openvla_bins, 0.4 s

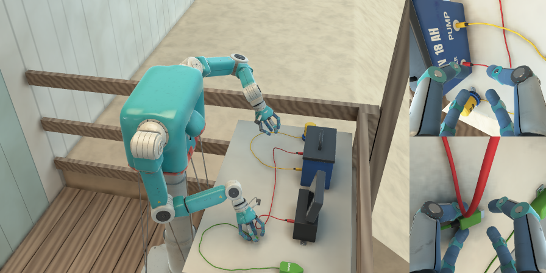R 203 401 1748, 42 89 17, -11 24 -96, 38, tips 0 -25 123, 27 0 124, 0 26 123, -26 0 123. L 318 -29 2010, 50 79 36, -82 57 -11, 35, tips 0 24 123, 24 0 123, 0 -24 123, -24 0 123. Base. Camera 1395, -4 -80 -60

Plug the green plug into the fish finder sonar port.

128 129 128 128 128 128 31 128 139 128 118 128 127 128 118 128 138 128 128 128 128 128 128 128 128 71 128 128 128 128 128 128 128 128 128 128 128 128 128 128 128
